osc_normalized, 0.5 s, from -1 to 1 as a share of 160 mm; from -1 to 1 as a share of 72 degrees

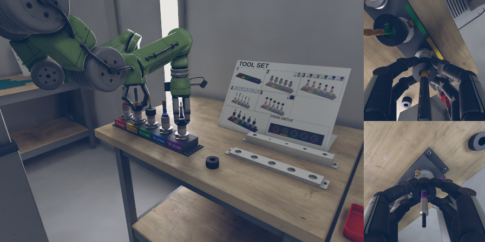R 417 -162 113, 0 0 -100, -69 -72 0, 19, tips 19 -18 145, 18 18 146, -18 16 145, -18 -17 146. L 415 84 113, 0 0 -100, -80 59 0, 17, tips 19 16 145, 18 -16 145, -18 -18 145, -18 18 145. Base. Camera -161 -694 425, 68 63 -38, 66 -75 -4

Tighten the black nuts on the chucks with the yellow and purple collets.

[-0.005, 0.001, -0.001, -0.005, 0.001, -0.828, 0.93, 0.000, 0.000, 0.000, 0.000, 0.000, 0.000, 0.000, 0.000, 0.000, 0.006, 0.007, -0.004, 0.007, 0.004, -0.003, -0.003, -0.001, -0.783, 0.97, 0.000, 0.000, 0.000, 0.000, 0.000, 0.000, 0.000, 0.000, 0.000, 0.000, 0.000, 0.000, 0.000, 0.000, 0.000]
